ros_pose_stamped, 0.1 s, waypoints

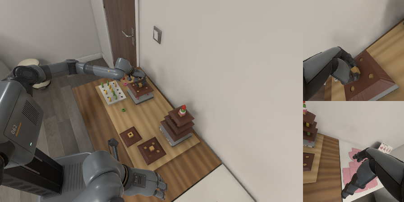R 562 -340 1095, 0 -1 -100, 96 -30 0, 96, tips 17 -13 122, 29 106 123, 6 107 125, -18 107 121. L 672 311 924, 2 2 -100, -96 -27 -3, 18, tips 17 -29 124, 25 -64 125, 6 -63 125, -14 -43 56. Base. Camera 530 -440 1664, 19 61 -77, 97 -24 5
right_pose: {position: {x: 0.5617, y: -0.3401, z: 1.0949}, orientation: {x: 0.805, y: 0.593, z: -0.003, w: 0.005}}
right_gripper: {position: 0.0960}
right_thumb: {thumb_x: 0.0169, thumb_y: -0.0127, thumb_z: 0.1219}
right_index: {index_x: 0.0291, index_y: 0.1060, index_z: 0.1235}
right_middle: {middle_x: 0.0056, middle_y: 0.1070, middle_z: 0.1246}
right_ring: {ring_x: -0.0180, ring_y: 0.1068, ring_z: 0.1211}
left_pose: {position: {x: 0.6722, y: 0.3112, z: 0.9238}, orientation: {x: -0.797, y: 0.604, z: -0.003, w: 0.016}}
left_gripper: {position: 0.0179}
left_thumb: {thumb_x: 0.0170, thumb_y: -0.0292, thumb_z: 0.1236}
left_index: {index_x: 0.0250, index_y: -0.0638, index_z: 0.1247}
left_middle: {middle_x: 0.0056, middle_y: -0.0634, middle_z: 0.1248}
left_ring: {ring_x: -0.0135, ring_y: -0.0427, ring_z: 0.0564}
base: {forward: 0.0000, left: 0.0000, turn_left: 0.000}

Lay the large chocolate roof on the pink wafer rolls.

right_pose: {position: {x: 0.5613, y: -0.3409, z: 1.0949}, orientation: {x: 0.802, y: 0.597, z: -0.002, w: 0.004}}
left_pose: {position: {x: 0.6724, y: 0.3112, z: 0.9206}, orientation: {x: -0.797, y: 0.603, z: -0.003, w: 0.016}}
left_gripper: {position: 0.0036}
left_thumb: {thumb_x: 0.0178, thumb_y: -0.0376, thumb_z: 0.1210}
left_index: {index_x: 0.0250, index_y: -0.0598, index_z: 0.1237}
left_middle: {middle_x: 0.0056, middle_y: -0.0595, middle_z: 0.1235}
left_ring: {ring_x: -0.0134, ring_y: -0.0428, ring_z: 0.0563}
base: {forward: -0.0001, left: 0.0000, turn_left: 0.001}
